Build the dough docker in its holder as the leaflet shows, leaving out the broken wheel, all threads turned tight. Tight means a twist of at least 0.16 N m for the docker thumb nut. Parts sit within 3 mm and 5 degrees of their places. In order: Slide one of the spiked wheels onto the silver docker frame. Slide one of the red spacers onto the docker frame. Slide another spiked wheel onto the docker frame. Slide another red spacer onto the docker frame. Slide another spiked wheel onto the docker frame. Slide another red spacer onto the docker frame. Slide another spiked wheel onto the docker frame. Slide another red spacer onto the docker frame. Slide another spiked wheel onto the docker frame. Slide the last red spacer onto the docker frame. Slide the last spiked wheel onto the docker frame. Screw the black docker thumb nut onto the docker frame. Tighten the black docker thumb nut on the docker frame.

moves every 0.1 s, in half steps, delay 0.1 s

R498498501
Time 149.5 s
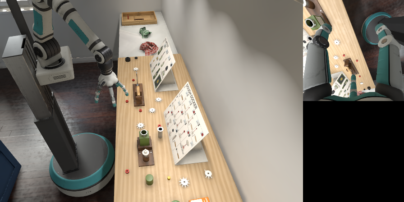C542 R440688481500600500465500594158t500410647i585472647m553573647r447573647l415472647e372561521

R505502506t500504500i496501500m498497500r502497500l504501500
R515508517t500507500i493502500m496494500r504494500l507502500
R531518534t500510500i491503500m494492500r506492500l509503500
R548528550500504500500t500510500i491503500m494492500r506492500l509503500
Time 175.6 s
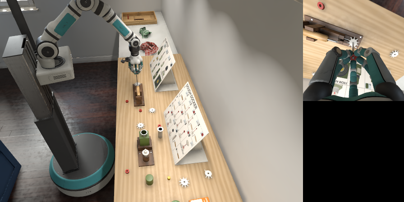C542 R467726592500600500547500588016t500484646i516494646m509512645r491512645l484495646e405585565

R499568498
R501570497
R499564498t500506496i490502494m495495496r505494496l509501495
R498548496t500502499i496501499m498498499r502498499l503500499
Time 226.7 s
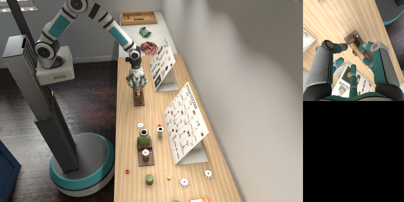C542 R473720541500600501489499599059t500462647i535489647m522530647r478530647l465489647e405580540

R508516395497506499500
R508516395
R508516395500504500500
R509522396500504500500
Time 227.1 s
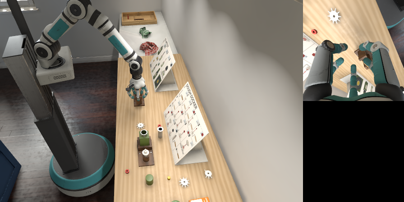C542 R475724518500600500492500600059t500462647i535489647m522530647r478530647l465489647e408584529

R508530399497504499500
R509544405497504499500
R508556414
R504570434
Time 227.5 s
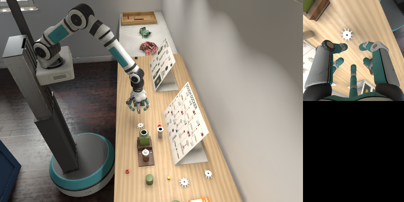C542 R477732496499600500495500600059t500462647i535489647m522530647r478530647l465489647e412591518

R503576454
R500564476
R498542492499502498500
R497520499
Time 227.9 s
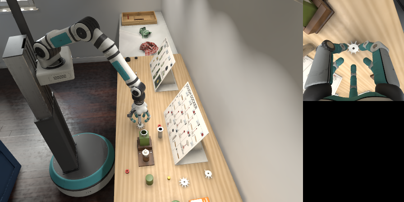C542 R478747487499600500495500600059t500462647i535489647m522530647r478530647l465489647e418604510

hold
hold
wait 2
R497498504
hold
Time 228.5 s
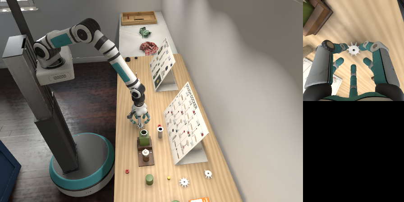C542 R478749487500600500496500600059t500462647i535489647m522530647r478530647l465489647e419606509

R497496504
hold
hold
hold
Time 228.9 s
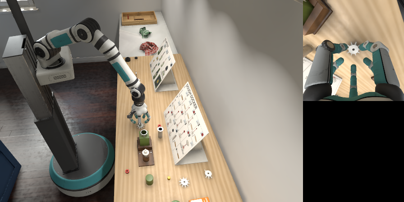C542 R478748488500600500496500600059t500462647i535489647m522530647r478530647l465489647e419606510

R496512502t500503500i496501500m497496500r502496500l504501500
R496526502t500502500i496501499m498497499r502497499l503501499
R498538501t500506498i491503497m495492497r505493497l509503497
R500540500t500502500i499500500m499499500r501499500l502501500
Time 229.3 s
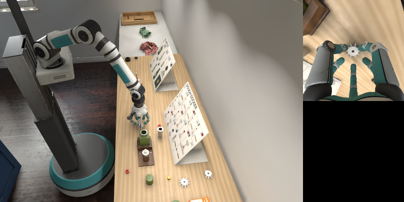C542 R478752488500600500496500600054t500464647i532490647m520528647r480528646l467489647e420608509

R498532501t500502499i497501499m498497499r502498499l503501499
R496520502t500505499i493502498m496494498r504494498l507502498
R498510501t500501501i499500501m499499501r501499501l501500501
R498506501t500503501i497501501m498498501r502498501l503501501
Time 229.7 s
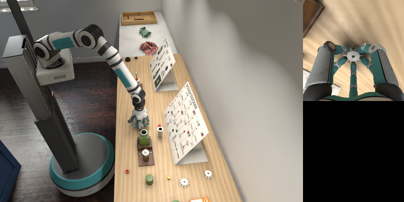C542 R478759488500600500496500600042t500469645i526492645m516522645r483523645l474491645e422614509

Rt500505501i496501502m497497502r502497502l504501502
Rt500509500i491503500m495493500r505493500l509503500
Rt500511500i495502500m497496500r506492500l505501500
R496500502t500505500i494502499m496495499r503496500l506502499
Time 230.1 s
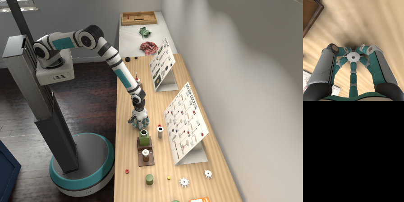C542 R478759488500600500496500600034t500475647i524492647m515520647r485520647l476492647e422614509

Ri494502499m496494499r504495499l502501499
Rt500505497i491503496m495493496r505493496l509503496
Rt500510494i485505492m491488492r509488492l515505492
Rt500513493i481506489m489484489r511484489l520506489
Rm490485491r511485490l519506490
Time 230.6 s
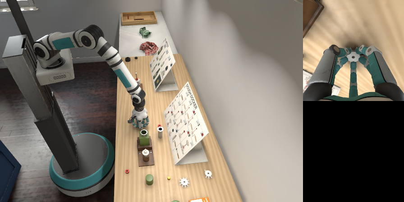C542 R478759488500600500496500600029t500477646i522493647m513518647r487518647l477493647e422614509

Rm490486491
Rr510486491l518506491
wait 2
R496482502
R496460502
R497430508
R497410517
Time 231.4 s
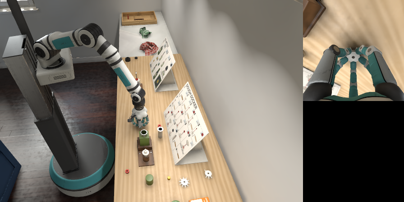C542 R478756488500600500496500600029t500478646i521493647m513518647r487518647l478493647e421611509

R496400533
R492404550
R491416570
R489430585
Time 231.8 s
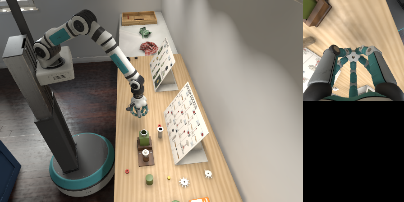C542 R477736495500600500496500600029t500478646i521493647m513518647r487518647l478493647e414595515

R488446596
R488458603
R487470605
R486476608
